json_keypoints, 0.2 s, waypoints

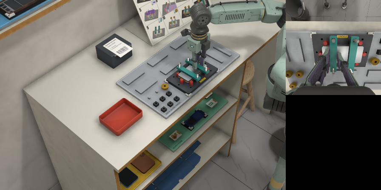R 621 -36 915, 0 0 -100, 1 100 0, 19. Base. Camera -127 984 2080, 50 -46 -73, -72 -69 -5
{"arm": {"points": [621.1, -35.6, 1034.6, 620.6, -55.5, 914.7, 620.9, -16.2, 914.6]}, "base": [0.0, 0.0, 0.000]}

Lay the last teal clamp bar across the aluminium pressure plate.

{"arm": {"points": [621.2, -35.7, 1033.5, 620.7, -63.3, 913.6, 621.1, -8.6, 913.5]}}
